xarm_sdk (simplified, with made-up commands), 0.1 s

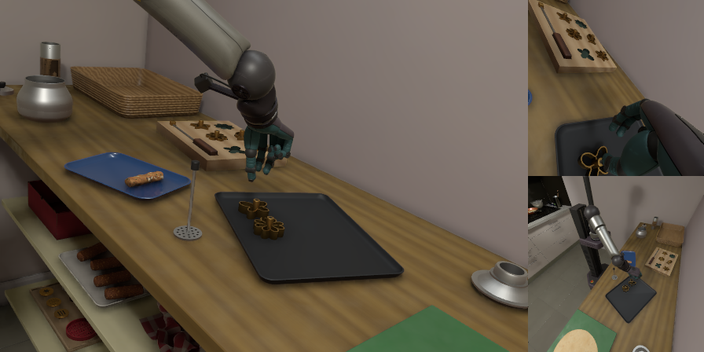R 592 -269 89, 6 3 -100, 90 42 7, 33, tips 15 23 124, 24 71 125, 6 71 125, -10 40 66, -22 39 60. Base. Camera -30 -936 412, 65 68 -34, 75 -64 15
arm.set_servo_cartesian([591.8, -268.7, 89.3, 176.0, -0.2, 115.1])
arm.set_gripper_position(294)
arm.move_thumb(14.9, 22.6, 124.2)
arm.move_index(24.2, 70.8, 125.0)
arm.move_middle(6.2, 70.9, 125.4)
arm.move_ring(-10.1, 40.3, 66.1)
arm.move_little(-21.7, 39.5, 59.6)
base.move(0.0, 0.0, 0.0)

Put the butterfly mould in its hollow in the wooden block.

arm.set_servo_cartesian([583.9, -287.6, 66.3, 176.0, -0.3, 114.2])
arm.set_gripper_position(293)
arm.move_thumb(14.8, 22.3, 124.2)
arm.move_index(24.2, 70.9, 125.0)
arm.move_middle(6.1, 71.5, 125.2)
arm.move_ring(-10.2, 40.3, 65.8)
arm.move_little(-21.6, 39.6, 59.4)
base.move(0.0, 0.1, 0.0)
